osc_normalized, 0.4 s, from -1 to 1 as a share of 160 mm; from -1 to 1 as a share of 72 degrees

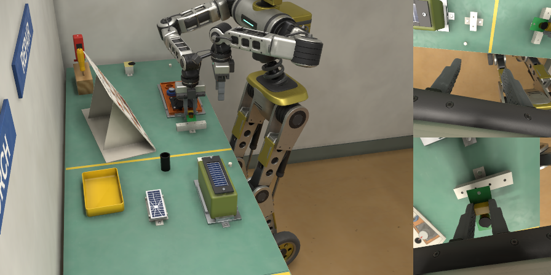R 367 22 90, 1 1 -100, -96 29 -1, 23. L 349 232 274, 0 0 -100, -35 -94 0, 67. Base. Camera 1064 1606 1090, -37 -75 -54, -90 43 1

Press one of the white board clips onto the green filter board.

[-0.211, -0.590, 0.116, 0.000, 0.000, 0.017, 1.00, -0.048, 0.232, -0.639, 0.004, 0.000, -0.272, 0.23, 0.000, 0.000, 0.000]
